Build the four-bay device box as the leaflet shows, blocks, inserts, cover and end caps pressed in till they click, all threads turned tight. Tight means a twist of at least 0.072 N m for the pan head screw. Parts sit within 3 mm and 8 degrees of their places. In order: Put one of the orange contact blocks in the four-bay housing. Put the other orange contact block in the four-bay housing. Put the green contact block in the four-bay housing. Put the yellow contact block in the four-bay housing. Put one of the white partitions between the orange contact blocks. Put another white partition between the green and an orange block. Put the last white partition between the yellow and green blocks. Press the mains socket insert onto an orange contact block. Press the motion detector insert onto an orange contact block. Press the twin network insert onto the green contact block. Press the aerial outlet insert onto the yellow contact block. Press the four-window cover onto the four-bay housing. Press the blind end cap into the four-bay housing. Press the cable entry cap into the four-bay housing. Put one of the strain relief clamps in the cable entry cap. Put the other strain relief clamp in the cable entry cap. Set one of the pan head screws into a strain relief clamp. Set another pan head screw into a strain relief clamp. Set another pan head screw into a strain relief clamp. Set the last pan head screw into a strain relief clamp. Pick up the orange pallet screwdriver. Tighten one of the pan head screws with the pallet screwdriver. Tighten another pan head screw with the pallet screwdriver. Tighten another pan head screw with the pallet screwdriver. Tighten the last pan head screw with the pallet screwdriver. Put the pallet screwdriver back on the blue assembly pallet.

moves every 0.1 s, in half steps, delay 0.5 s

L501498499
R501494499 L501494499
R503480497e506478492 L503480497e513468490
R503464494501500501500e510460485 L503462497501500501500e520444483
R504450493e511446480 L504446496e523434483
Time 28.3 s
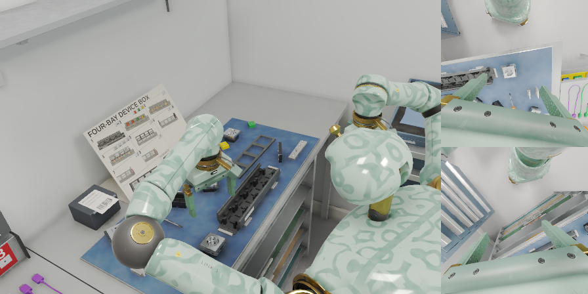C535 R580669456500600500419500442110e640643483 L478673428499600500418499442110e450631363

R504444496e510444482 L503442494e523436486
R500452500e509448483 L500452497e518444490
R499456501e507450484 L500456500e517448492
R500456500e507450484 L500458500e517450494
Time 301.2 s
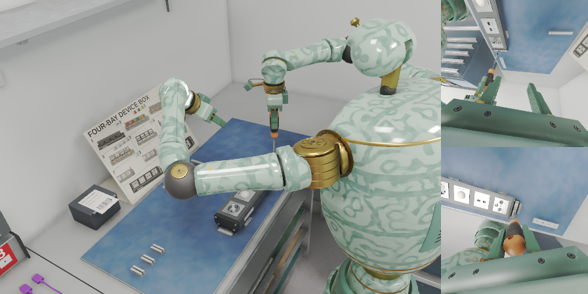C535 R530676527500600500496500600033e598623551 L482663515549574545433500574055e463647423

hold
R501498499500496500500
hold
hold
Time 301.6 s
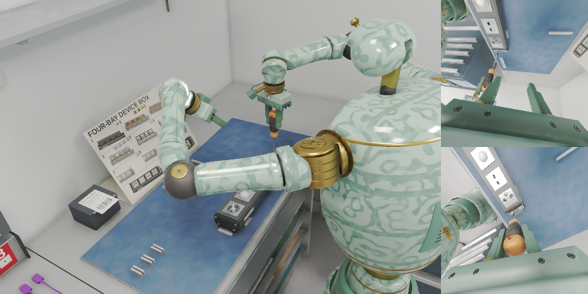C535 R530676527500600500436500577033e598620550 L482663515549574545433500574055e463647423

R501508499
R501518499
R501520499e497522506
R500516500500508500500e499516504
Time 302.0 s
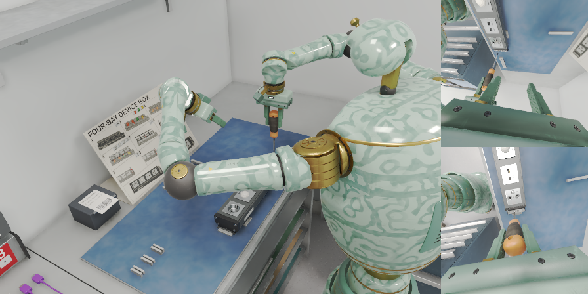C535 R530676526500600500412500548033e598619550 L482663515549574545433500574055e463647423

R500508500500546500500e500510503
R500504500500588500500e501514504
R503502500499610501500
R503502500499614501500
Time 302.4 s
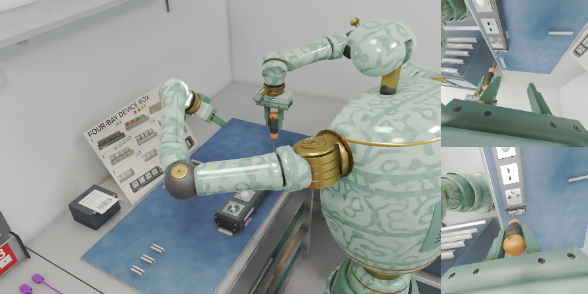C535 R530678526500600500412500548033e598620550 L482663515549574545433500574055e463647423

R501502499500614500500
R500502500499614499500
R504502501497614500500
R506502497499616501500
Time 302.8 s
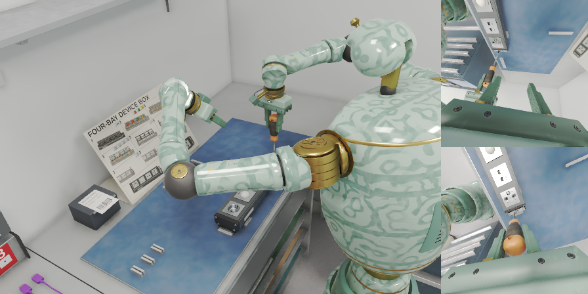C535 R530680527500600500425500566033e598623551 L482663515549574545433500574055e463647423

R504502496500614500500e499526504
R501502496499614499500
R503502497497614500500
R503502497497614500500
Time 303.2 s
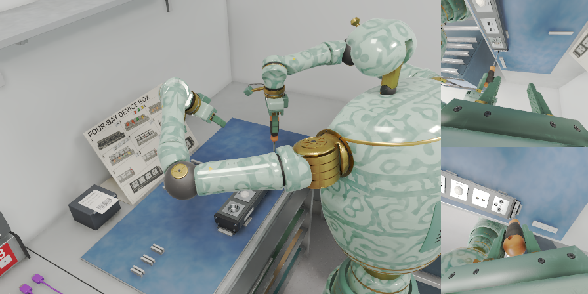C535 R530680527500600501507499600033e598625552 L482663515549574545433500574055e463647423

R503502497497616500500
R501502496497614500500
R501502496497614500500
R501502496497614500500
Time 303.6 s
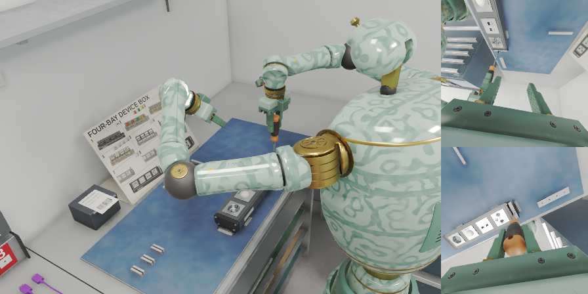C535 R531680527500600501572499570033e598630553 L482663515549574545433500574055e463647423

R503502497496614501500e494536500
R506502494497608503500
R501502496497570500500
R501502496497528500500
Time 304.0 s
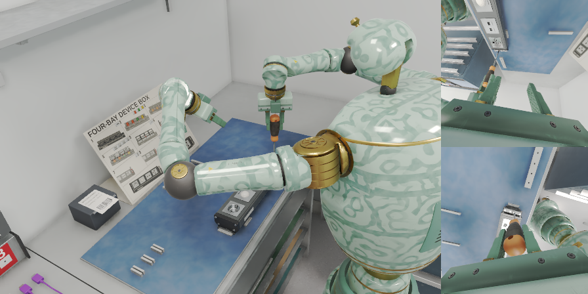C535 R531680527500600501600500494033e597634553 L482663515549574545433500574055e463647423

hold
hold
R500494497
R499490499496492499500
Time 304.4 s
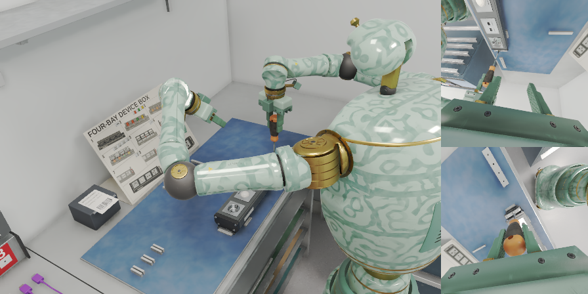C535 R531680527500600501564501423033e597639553 L482664515549574545433500574055e463647423

R503490497497452500500
R501494499500410500500
R500496503500390500500
R500498503500386500500
